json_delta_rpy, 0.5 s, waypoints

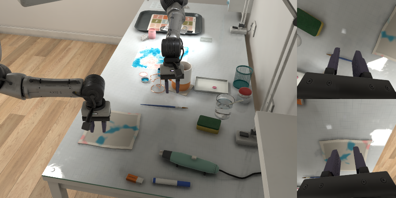R 433 -54 138, 0 0 -100, -53 -85 1, 32. L 413 296 161, 30 -13 -95, -54 -84 -5, 32. Base. Camera 1205 -339 889, -66 43 -61, 54 84 1

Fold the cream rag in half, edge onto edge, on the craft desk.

{"right": {"position": {"x": 27.2, "y": 100.2, "z": -48.1}, "rotation": {"roll": 0.2, "pitch": 0.0, "yaw": -8.2}}, "left": {"position": {"x": -69.4, "y": -99.8, "z": -62.2}, "rotation": {"roll": 6.9, "pitch": 14.5, "yaw": -6.1}}, "base": {"forward": -0.1, "left": 0.0, "turn_left": 0.0}}
